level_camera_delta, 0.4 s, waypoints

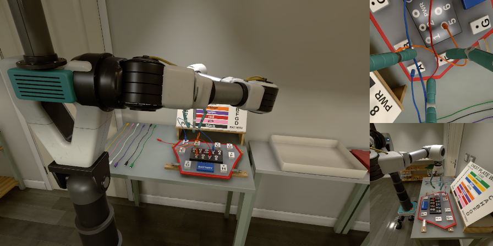R 56 514 944, -1 100 0, -89 -1 -45, 50, tips 0 -31 200, 27 16 200, -28 15 200. Base. Camera 1549, 1 46 89, 100 -2 0

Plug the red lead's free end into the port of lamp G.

R438502542499602502501t500500500i500500500m500500500 B500500500
